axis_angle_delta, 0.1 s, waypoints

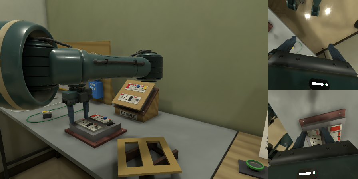R 362 -214 838, 0 0 -100, 76 -65 0, 56. L 295 148 1029, 0 0 -100, 0 100 0, 110. Base. Camera -327 -431 1116, 97 -1 -22, -1 -100 0

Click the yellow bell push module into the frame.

right position: 2.6 3.6 2.0; rotation: 0.72 -0.41 -0.56 0.3
left position: 0.1 -0.1 0.0; rotation: -0.40 -0.91 -0.13 0.2
base: 0.0 0.0 0.0
